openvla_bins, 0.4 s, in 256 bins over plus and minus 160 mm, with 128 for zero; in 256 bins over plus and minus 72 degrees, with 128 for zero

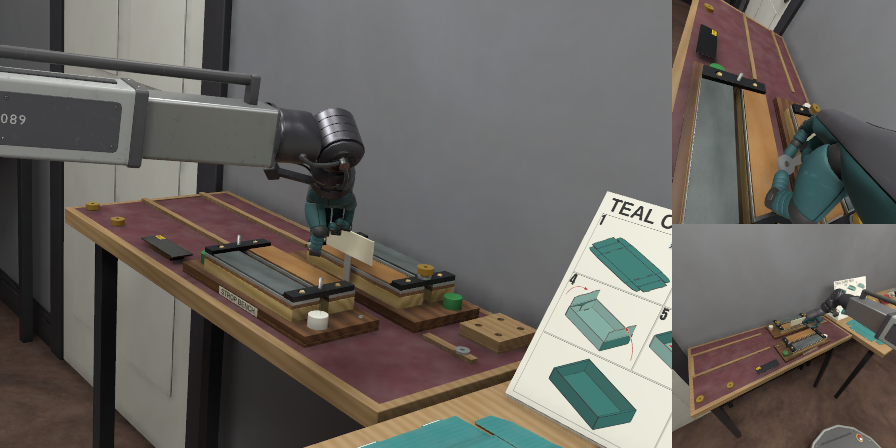R -32 45 1390, -8 96 28, 0 -28 96, 1, tips 18 32 104, 19 63 105, 7 33 72, -8 29 66, -17 31 58. Base. Camera 527, 9 -96 -28

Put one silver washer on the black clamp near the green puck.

83 116 184 131 103 120 0 128 128 128 128 128 128 128 128 128 128 128 128 128 128 128 128 128 128
